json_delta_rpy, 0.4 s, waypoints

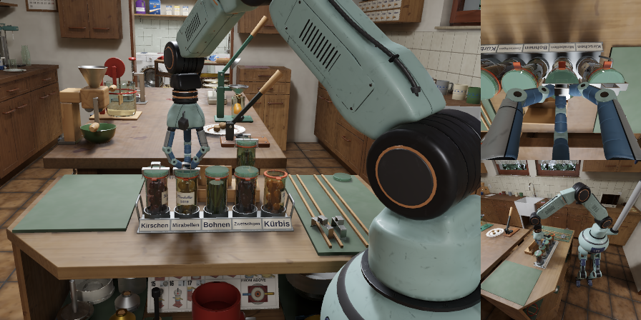R 110 -565 153, -1 3 -100, 62 -78 -3, 11, tips 0 -17 144, 17 11 144, -3 2 144. Base. Camera 407 341 465, -42 -86 -30, -90 43 3

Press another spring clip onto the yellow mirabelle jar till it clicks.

{"arm": {"position": {"x": 1.0, "y": -1.3, "z": 0.3}, "rotation": {"roll": 0.0, "pitch": 0.1, "yaw": -0.2}, "grip": 0.00, "thumb": {"thumb_x": 0.0, "thumb_y": 5.4, "thumb_z": -1.1}, "index": {"index_x": -7.0, "index_y": -5.1, "index_z": -1.4}, "middle": {"middle_x": 5.5, "middle_y": -3.3, "middle_z": -3.8}}, "base": {"forward": 0.0, "left": -0.1, "turn_left": 0.0}}
